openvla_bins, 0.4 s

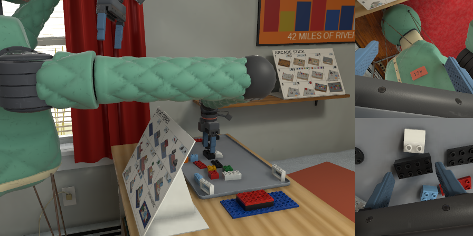R 136 125 1371, 1 96 27, 30 25 -92, 67. L -204 -235 965, -7 100 2, -22 1 -98, 110. Base. Camera 1336, -2 -96 -27

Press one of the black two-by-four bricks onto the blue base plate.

127 136 129 129 128 128 156 128 128 127 128 128 128 255 128 128 128
